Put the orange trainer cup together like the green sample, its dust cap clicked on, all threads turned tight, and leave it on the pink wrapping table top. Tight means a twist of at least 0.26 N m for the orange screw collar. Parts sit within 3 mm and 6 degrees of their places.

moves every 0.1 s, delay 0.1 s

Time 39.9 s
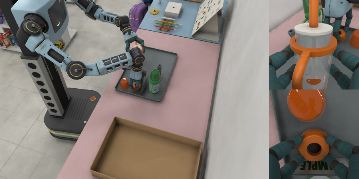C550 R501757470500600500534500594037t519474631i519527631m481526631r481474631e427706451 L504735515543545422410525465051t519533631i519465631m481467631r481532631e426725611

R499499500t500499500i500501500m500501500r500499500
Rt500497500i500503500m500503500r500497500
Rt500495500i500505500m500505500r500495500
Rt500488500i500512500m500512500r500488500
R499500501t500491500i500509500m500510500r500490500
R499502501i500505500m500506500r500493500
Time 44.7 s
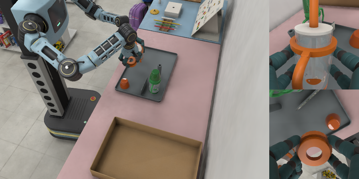C550 R495715480506597522429520432043t519471630i519529631m481530631r481471631e427687435 L504735515543545422410525465051t519533631i519465631m481467631r481532631e426725611

R508479509501451486500
R508479509501451486500
R508478509501451485500
R508479509501451485500
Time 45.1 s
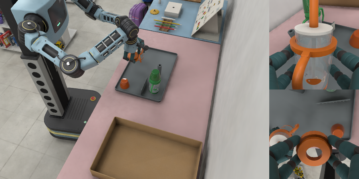C550 R498710482507596526471527408043t519471630i519529631m481530631r481471631e430683437 L504735515543545422410525465051t519533631i519465631m481467631r481532631e426725611

R507481511501452484500
R507484512500452484500e507495510
R505488515500452483500
R503492517500452482500
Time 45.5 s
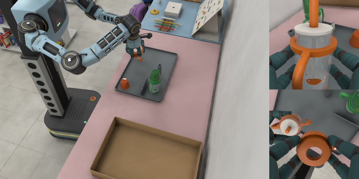C550 R500704486508595531526528408043t519471630i519529631m481530631r481471631e432681439 L504735515543545422410525465051t519533631i519465631m481467631r481532631e426726611

R501497520500452482500
R499500522500452482500
R499502523500453481500
R499503523500454481500
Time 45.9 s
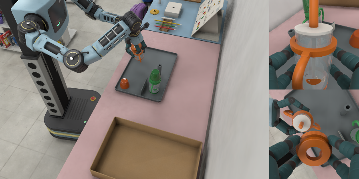C550 R501703492509593535574517435043t519471630i519529631m481530631r481471631e433681441 L504735515543545422410525465051t519533631i519465631m481467631r481532631e426726611

R499506523500458482500
R499510523500463484500
R499517521500471487500
R500523520500480491500
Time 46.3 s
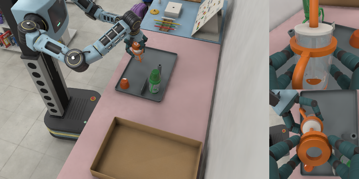C550 R501706500510592539598499478043t519471630i519529631m481530631r481471631e434683443 L504735515543545422410525465051t519533631i519465631m481467631r481532631e426726611

R501526517
R502526514500495497500
R501521511
R500515507
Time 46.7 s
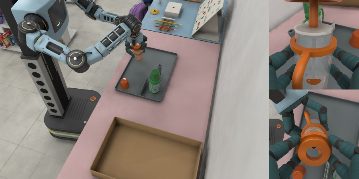C550 R502714505510591540599495488043t519471630i519529631m481530631r481471631e434687445 L504735515543545422410525465051t519533631i519465631m481467631r481532631e426726611

R499509504500500500500
hold
hold
hold
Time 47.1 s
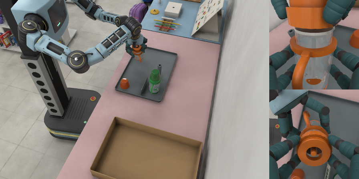C550 R502717506510591540599495488043t519471630i519529631m481530631r481471631e434687445 L504735515543545422410525465051t519533631i519465631m481467631r481532631e426726611

hold
R500501499505498502500
R501504498510497504500
R501505498512497505500
R501505499509498504500
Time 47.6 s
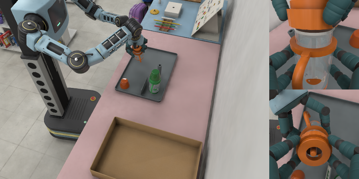C550 R503717506506589545599498490043t519471630i519529631m481530631r481471631e434689446 L504735515543545422410525465051t519533631i519465631m481467631r481532631e426726611

R499503502
R497501504
R497500505497500498500
R497500505494501497500
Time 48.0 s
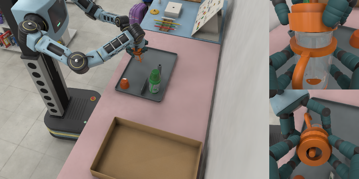C550 R503719507503586551600502491043t519471630i519529631m481530631r481471631e434690446 L504735515543545422410525465051t519533631i519465631m481467631r481532631e426726611

R498501504491502496500
R498502504490503496500
R499504503492502497500 L499499500
R499504502
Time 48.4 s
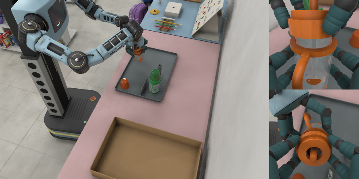C550 R502719508508590542599497489043t519471630i519529631m481530631r481471631e434689446 L504735515543545422410525465051t519533631i519465631m481467631r481532631e426726611

R499503501t499511498i501480495m501480495r501520495
R499502500
Li500547478r500456479
Ri501481495m501480495r501520495
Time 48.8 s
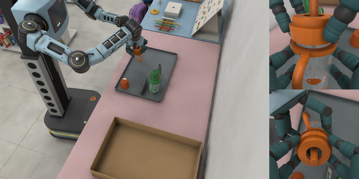C550 R503721508509591540599495488043t518471631i519529631m481529631r481471631e434689447 L504735515543545422410525465051t519533631i519465631m481467631r481532631e426726611

R499500500i501481495m501480495r501520495
hold
R499500500500502500500
R499500500501510504500
R499500500502521509500
R499500500504538517500e501505505
R499500500505552522500
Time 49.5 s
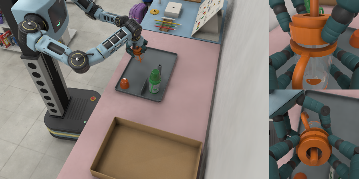C550 R503720508509591540595504470043t518470631i519529631m481529631r481471631e434689447 L504735515543545422410525465051t519533631i519465631m481467631r481532631e426726611

R499500501506561526500
R499500501506565528500
R499500500507566529500
R499500500507567529500
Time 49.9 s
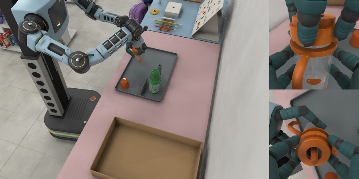C550 R503721508509591540550531419043t518470631i519529631m481530631r481471631e434691448 L504735515543545422410525465051t519533631i519465631m481467631r481532631e427726611

R499501500507567529500
R499501501506567529500e500507507
R499500501506567529500
R499500501506568529500
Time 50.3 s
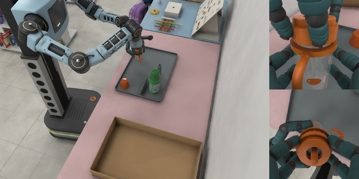C550 R503721508509591540473541413043t518471631i519529631m481530631r481471631e434692449 L504735515543545422410525465051t519533631i519465631m481467631r481532631e427726611

R499500500507568529500
R499500500507568529500
R499500500507567529500
R499500500507567529500e500508509
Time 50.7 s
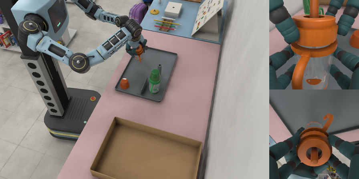C550 R503721508510591540412526461043t518471631i519529631m481530631r481471631e434694450 L504735515543545422410525465051t519533631i519465631m481467631r481532631e427726611

R499500501507567530500
R499501501506567530500
R499501501506567530500
R499501500506567529500
